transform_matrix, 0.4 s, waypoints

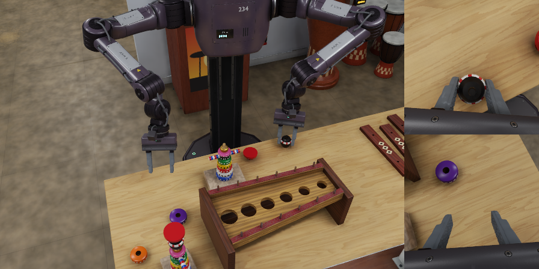R 569 -315 104, 46 -6 -88, -12 -99 0, 60. L 431 157 26, 35 -13 -93, -34 -94 0, 40. Base. Camera 1420 -218 1085, -71 4 -70, 10 99 -5
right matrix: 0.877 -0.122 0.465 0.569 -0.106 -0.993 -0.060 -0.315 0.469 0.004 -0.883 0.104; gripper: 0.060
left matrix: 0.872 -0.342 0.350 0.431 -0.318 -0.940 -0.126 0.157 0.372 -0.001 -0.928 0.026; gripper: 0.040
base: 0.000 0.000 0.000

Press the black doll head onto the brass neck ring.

right matrix: 0.877 -0.118 0.466 0.569 -0.103 -0.993 -0.056 -0.315 0.469 0.001 -0.883 0.104
left matrix: 0.871 -0.343 0.351 0.433 -0.319 -0.939 -0.127 0.151 0.373 -0.001 -0.928 0.040; gripper: 0.028
base: 0.000 0.000 0.001
